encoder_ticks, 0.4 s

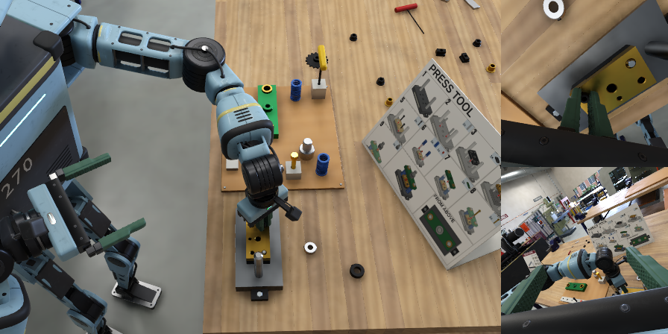R joints 61 31 -16 137 -114 68 37, 410 -86 454, 56 83 -9, 77 -55 -33, 110. L joints 91 22 -90 69 82 -82 -161, 561 142 63, 1 0 -100, -49 -87 -1, 11. Torso joints 502. Base. Camera 771 -382 1102, -24 52 -82, 93 38 -3
2747,2398,1871,3602,748,2825,2464,110,3080,2296,1022,2835,2977,1114,214,11,502,0,0,2048

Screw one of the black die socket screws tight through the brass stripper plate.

2747,2398,1871,3602,748,2825,2464,110,3080,2296,1022,2835,2977,1114,208,26,502,0,0,2048
